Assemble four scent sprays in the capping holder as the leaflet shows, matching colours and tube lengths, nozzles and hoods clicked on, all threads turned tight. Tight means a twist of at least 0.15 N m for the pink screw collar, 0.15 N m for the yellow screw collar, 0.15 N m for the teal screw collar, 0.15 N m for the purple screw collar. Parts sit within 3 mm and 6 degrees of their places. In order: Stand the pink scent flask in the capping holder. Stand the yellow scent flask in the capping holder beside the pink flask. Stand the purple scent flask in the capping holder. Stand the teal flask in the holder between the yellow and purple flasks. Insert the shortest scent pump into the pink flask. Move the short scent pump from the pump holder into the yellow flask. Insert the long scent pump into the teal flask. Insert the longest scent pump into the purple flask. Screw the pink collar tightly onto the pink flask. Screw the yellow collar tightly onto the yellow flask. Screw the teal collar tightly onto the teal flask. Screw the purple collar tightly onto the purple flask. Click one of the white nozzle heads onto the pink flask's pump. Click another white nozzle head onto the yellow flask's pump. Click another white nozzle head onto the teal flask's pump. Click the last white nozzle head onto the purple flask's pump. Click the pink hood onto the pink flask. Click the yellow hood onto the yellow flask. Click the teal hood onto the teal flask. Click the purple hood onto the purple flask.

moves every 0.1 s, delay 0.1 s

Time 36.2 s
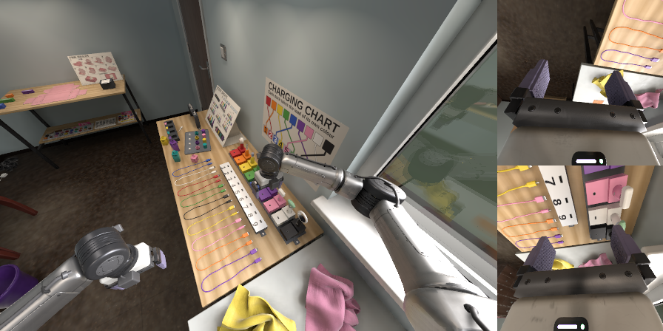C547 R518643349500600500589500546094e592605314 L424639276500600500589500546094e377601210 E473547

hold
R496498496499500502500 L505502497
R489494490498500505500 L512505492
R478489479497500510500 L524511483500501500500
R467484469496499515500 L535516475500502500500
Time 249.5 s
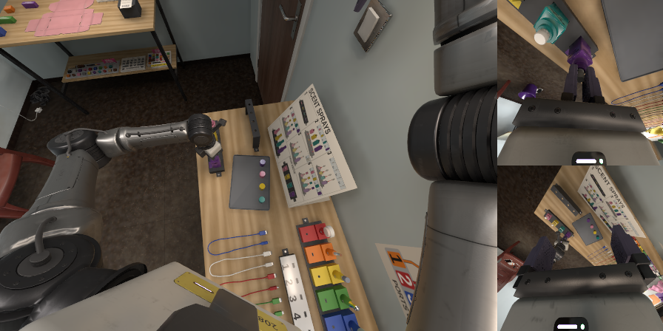C569 R538543351500597524591510459094e560537271 L462657322500600500574500433013e383605302 E524569

L500512499
hold
L499502499
L499497499
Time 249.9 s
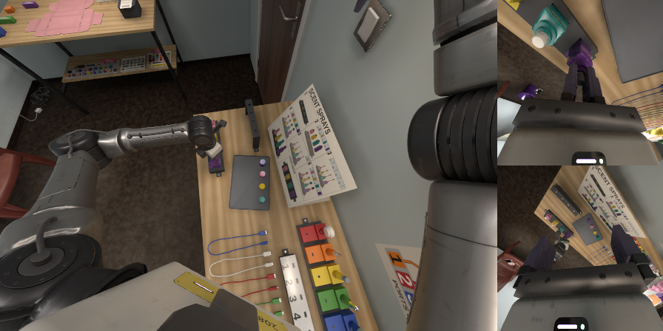C569 R538543351500597524591510459094e560537271 L462659322501600500574500433013e383606302 E524569

L500496499
hold
hold
hold
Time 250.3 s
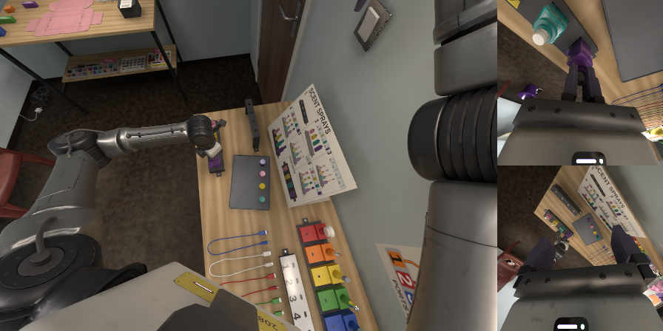C569 R538543351500597524591510459094e560537271 L462658322500600500574500433013e383606302 E524569

L500501500
L500501500500500500510
L500501500
hold
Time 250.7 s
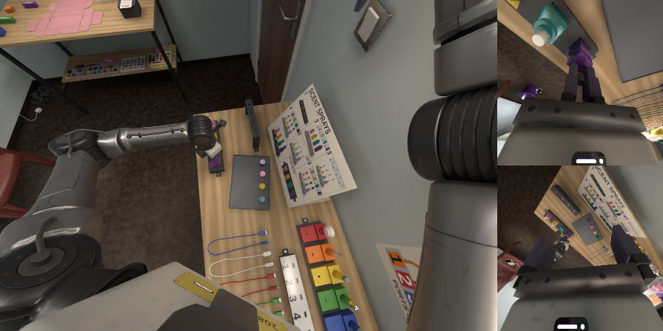C569 R538543351500597524591510459094e560537271 L462658322500600500574500433013e383606302 E524569

hold
hold
hold
hold
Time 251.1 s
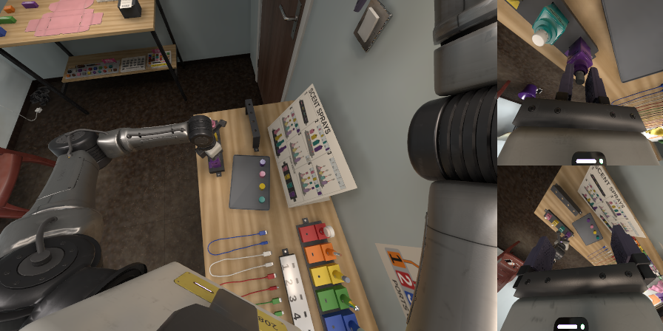C569 R538543351500597524591510459094e560537271 L462658322500600500574500433023e383606302 E524569

hold
L500491500500500500518
L502483499
L516482497500498500500
L532489493500497500500
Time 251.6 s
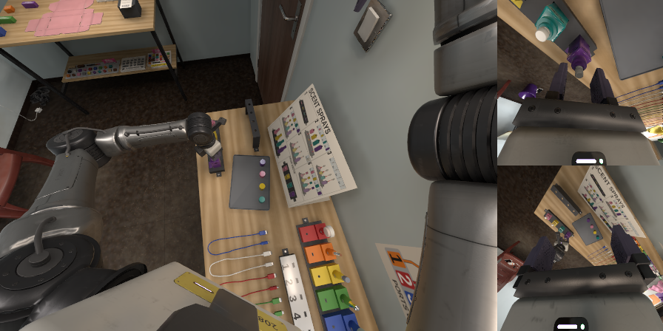C569 R538543351500597524591510459094e560537271 L463654322500600500575500433041e383605302 E524569

L546500489500497500500
L551509487e546519513
L552514487500498500500
L552514488500497500500
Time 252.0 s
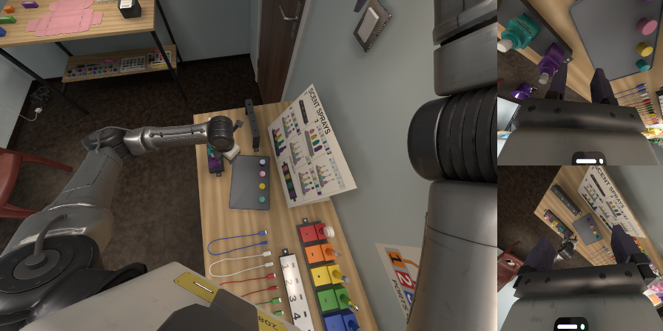C569 R538543351500597524591510459094e560537271 L481655317500600500577500436041e398611307 E524569

L552515487500497500500
L552516487500498500500
L550519488500498500500
L546522489500497500500
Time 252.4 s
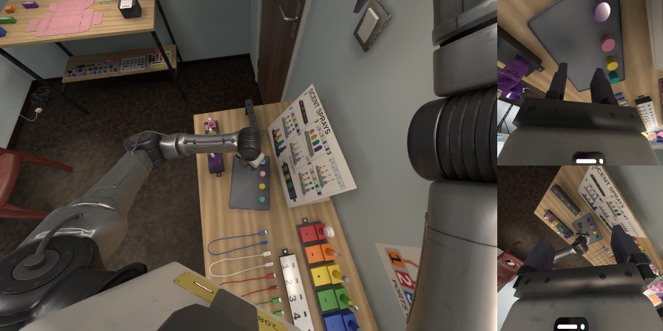C569 R538543351500597524591510459094e560537271 L503661312500600500579500439041e419619309 E524569

L533529491500497500500
L518535495500497500500
L505530499
L500520500
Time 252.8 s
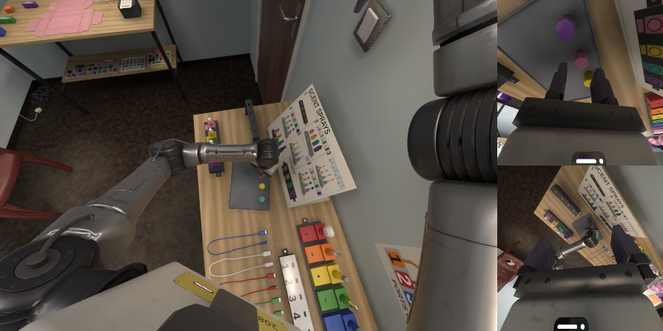C569 R538543351500597524591510459094e560537271 L515673309499600500582500443041e433626306 E524569

L499509501
L500503500
hold
hold
L500509500e499500500
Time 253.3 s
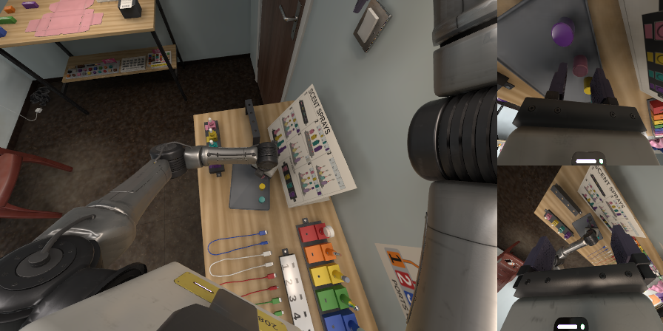C569 R538543351500597524591510459094e560537271 L515677309499600500582500443041e434628304 E524569

L500517500
L500519500
L500515499500500499500
L500509500
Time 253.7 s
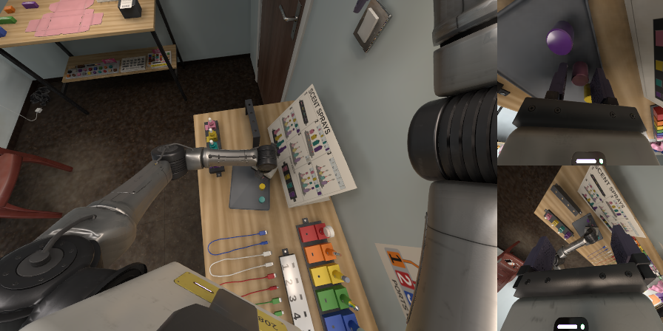C569 R538543351500597524591510459094e560537271 L515682309499600500582500443041e434629303 E524569

hold
L500500500
L500500500500500500460
hold
L500500500
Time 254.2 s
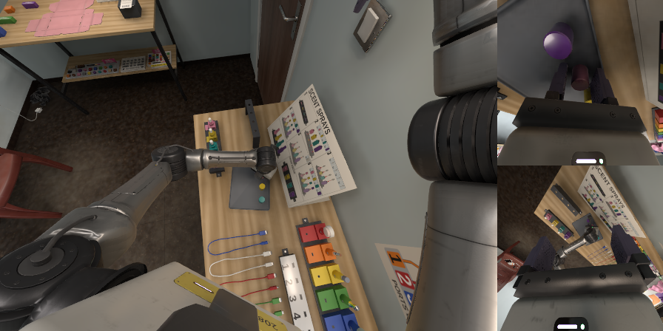C569 R538543351500597524591510459094e560537271 L515685309500600500582500443041e434630302 E524569

hold
hold
hold
hold
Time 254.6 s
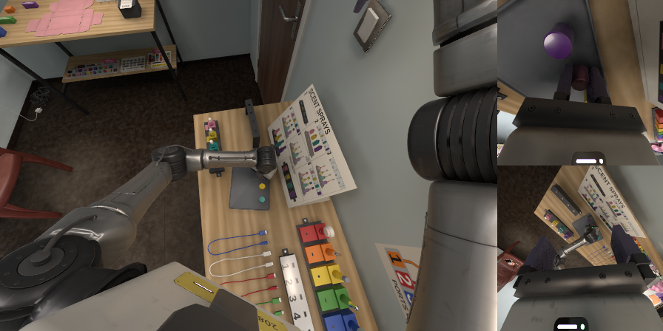C569 R538543351500597524591510459094e560537271 L515685309500600500582500443026e434630302 E524569

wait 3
L500491500
L498483502
L489476512
L477476523
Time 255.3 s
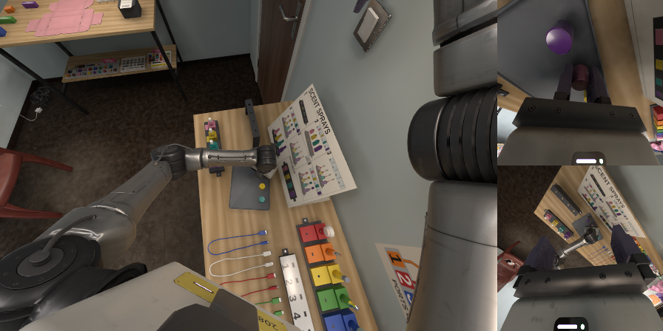C569 R538543351500597524591510459094e560537271 L515681309500600500582500443026e433628303 E524569

L468479533
L465483536
L464486537
L464487537e471481508
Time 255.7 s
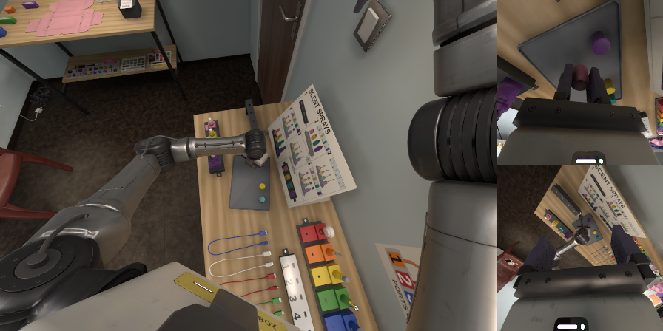C569 R538543351500597524591510459094e561537271 L504672321500600500582500443026e423622307 E524569

L464487538
L464486538
L464487537
L464487537
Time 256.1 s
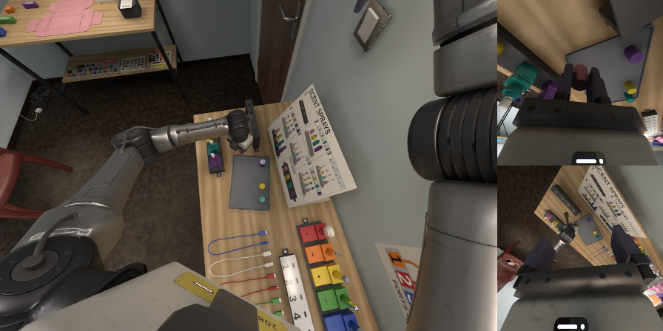C569 R538543351500597524591510459094e560537271 L489667336500600500582499443026e411615310 E524569

L463487538
L463487538
L464487537
L464487537
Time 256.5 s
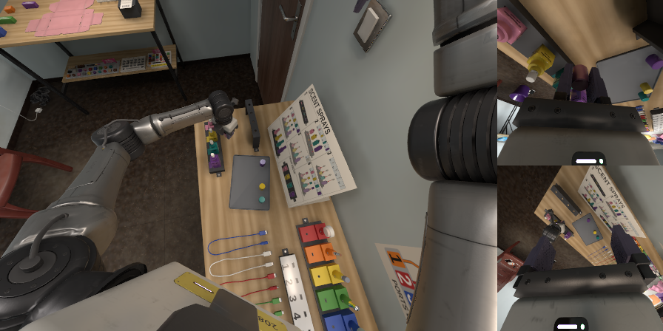C569 R538543351500597524591510459094e560537271 L474661352500600499582499443026e403609311 E524569

L464488538
L465490537e493485504
L470499531
L478509522
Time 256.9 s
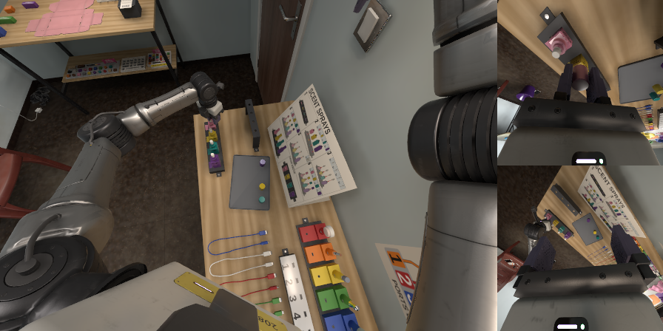C569 R538543351500597524591510459094e560537271 L459657368501600499582499443026e399603312 E524569

L489515511
L497514503
L500509500
hold
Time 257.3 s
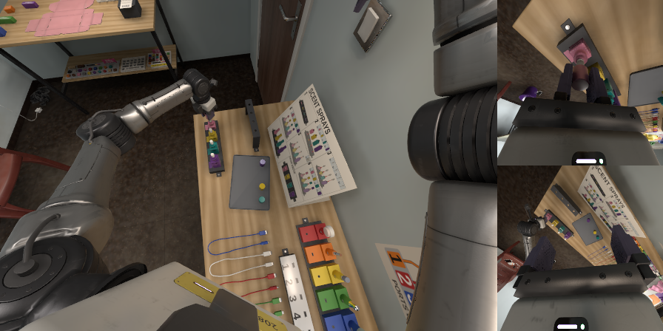C569 R538543351500597524591510459094e560537271 L453661374500600500582499443026e400603313 E524569

hold
hold
L501503500498500502500
L501506501495500504500
